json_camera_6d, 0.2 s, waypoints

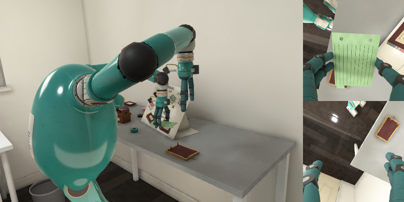R 128 3 850, 6 97 24, 28 -25 93, 126, tips 0 -75 146, 12 74 147, -12 74 147. L 60 116 1239, 3 98 21, 52 -20 83, 83, tips 0 53 145, 12 -48 147, -12 -47 147. Base. Camera 539, -6 -97 -24
{"right": {"position": [0.128, 0.003, 0.850], "rotation": [-0.958, -0.008, 0.285, 0.278, -0.251, 0.927], "gripper": 0.126, "thumb": [0.000, -0.075, 0.146], "index": [0.012, 0.074, 0.147], "middle": [-0.012, 0.074, 0.147]}, "left": {"position": [0.060, 0.116, 1.239], "rotation": [-0.853, -0.080, 0.515, 0.520, -0.195, 0.832], "gripper": 0.083, "thumb": [0.000, 0.053, 0.145], "index": [0.012, -0.048, 0.147], "middle": [-0.012, -0.047, 0.147]}, "base": [0.000, 0.000, 0.000]}

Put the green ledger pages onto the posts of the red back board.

{"right": {"position": [0.128, 0.003, 0.850], "rotation": [-0.958, -0.008, 0.285, 0.278, -0.253, 0.927], "gripper": 0.126, "thumb": [0.000, -0.075, 0.146], "index": [0.012, 0.074, 0.147], "middle": [-0.012, 0.074, 0.147]}, "left": {"position": [0.098, 0.142, 1.196], "rotation": [-0.784, -0.104, 0.612, 0.620, -0.192, 0.761], "gripper": 0.068, "thumb": [0.000, 0.049, 0.145], "index": [0.012, -0.044, 0.147], "middle": [-0.012, -0.045, 0.147]}, "base": [0.000, 0.000, 0.000]}
